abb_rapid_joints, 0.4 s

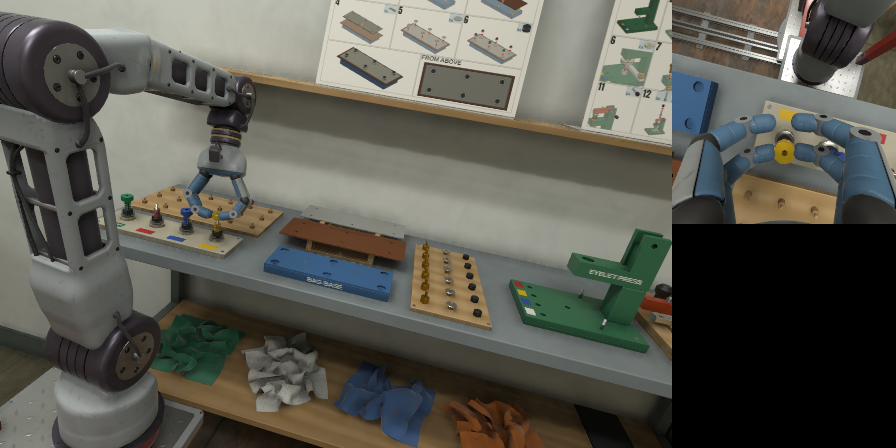R joints 8 -13 114 -7 98 -113, 523 -67 57, -33 -8 -94, -26 96 1, 14, tips 18 -15 131, 18 15 131, -18 17 131, -18 -17 131. Torso joints 52. Base. Camera -172 -417 379, 92 14 -36, 21 -97 15
MoveAbsJ [8.3,-13.3,114.3,-7.5,97.6,-113.4], vmax, fine, tool0;
g_MoveTo 14.2;
Set_thumb [18.3,-15.0,130.7];
Set_index [18.4,15.2,130.9];
Set_middle [-18.4,17.0,131.1];
Set_ring [-18.4,-16.9,130.7];
Set_torso [52.2];
Set_base [0.0,0.0,0.0];

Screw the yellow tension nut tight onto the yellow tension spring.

MoveAbsJ [8.2,-13.2,115.1,-7.6,96.7,-113.6], vmax, fine, tool0;
g_MoveTo 14.3;
Set_index [18.4,15.4,131.0];
Set_middle [-18.4,4.1,124.1];
Set_ring [-18.4,-3.8,124.8];
Set_base [-0.1,0.2,0.0];
